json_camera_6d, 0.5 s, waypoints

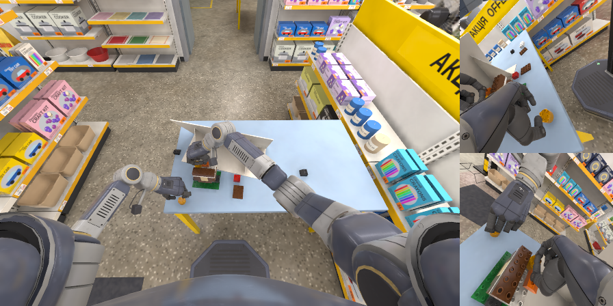R -137 49 738, 0 56 83, -100 -4 3, 0, tips 17 40 105, 20 50 106, 6 43 64, -10 41 57, -21 40 52. L -215 191 711, 0 56 83, -99 10 -6, 13, tips 17 -27 106, 17 -67 108, 6 -44 74, -10 -41 66, -22 -39 60. Base. Head 0 56. Camera 1512, 0 -56 -83
{"right": {"position": [-0.137, 0.049, 0.738], "rotation": [-0.052, 0.828, -0.558, -0.999, -0.044, 0.028], "gripper": 0.000, "thumb": [0.017, 0.040, 0.105], "index": [0.020, 0.050, 0.106], "middle": [0.006, 0.043, 0.064], "ring": [-0.010, 0.041, 0.057], "little": [-0.021, 0.040, 0.052]}, "left": {"position": [-0.215, 0.191, 0.711], "rotation": [0.116, 0.825, -0.554, -0.993, 0.098, -0.062], "gripper": 0.013, "thumb": [0.017, -0.027, 0.106], "index": [0.017, -0.067, 0.108], "middle": [0.006, -0.044, 0.074], "ring": [-0.010, -0.041, 0.066], "little": [-0.022, -0.039, 0.060]}, "base": [0.000, 0.000, 0.000], "head": [0.001, 0.977]}

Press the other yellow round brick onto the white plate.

{"right": {"position": [-0.137, 0.047, 0.734], "rotation": [-0.053, 0.832, -0.552, -0.999, -0.045, 0.029], "gripper": 0.000, "thumb": [0.018, 0.046, 0.102], "index": [0.020, 0.045, 0.104], "middle": [0.006, 0.044, 0.065], "ring": [-0.010, 0.041, 0.057], "little": [-0.021, 0.040, 0.051]}, "left": {"position": [-0.215, 0.210, 0.742], "rotation": [0.115, 0.824, -0.554, -0.993, 0.097, -0.062], "gripper": 0.013, "thumb": [0.017, -0.027, 0.106], "index": [0.017, -0.065, 0.107], "middle": [0.007, -0.044, 0.074], "ring": [-0.010, -0.041, 0.066], "little": [-0.021, -0.039, 0.060]}, "base": [0.000, 0.000, 0.000], "head": [0.001, 0.976]}
